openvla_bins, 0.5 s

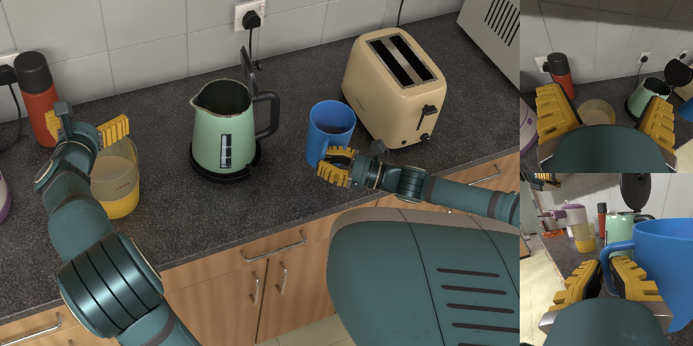R 140 -26 1372, -96 -26 12, 28 -80 53, 8. L -313 -101 1146, 0 -61 79, 100 6 4, 87. Camera 1219, 7 -61 -79

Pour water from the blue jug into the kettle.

162 108 189 127 130 128 8 128 128 128 128 128 128 254
